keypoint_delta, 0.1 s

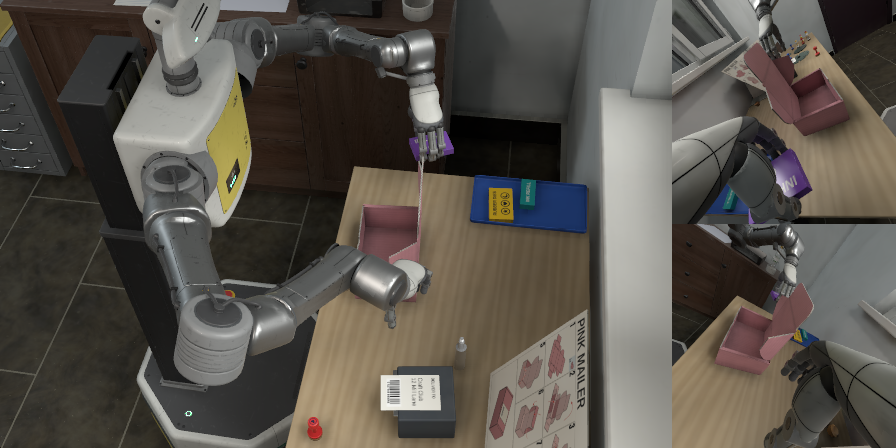R 41 1344 947, 0 100 0, 49 0 87, 80, tips 11 3 134, 25 99 136, 7 99 135, -11 99 132. L 117 1393 1432, 1 100 0, -22 0 98, 59, tips 12 -13 134, 25 -88 136, 7 -88 135, -11 -88 132. Base. Camera 2259, -5 76 65, 100 6 0

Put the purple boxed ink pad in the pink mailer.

R500500500502500504497500496t500501500i501500500m500500500r500500500 L450501488508499487486500513t500485498i499509499m500505500r500502500 B500500500
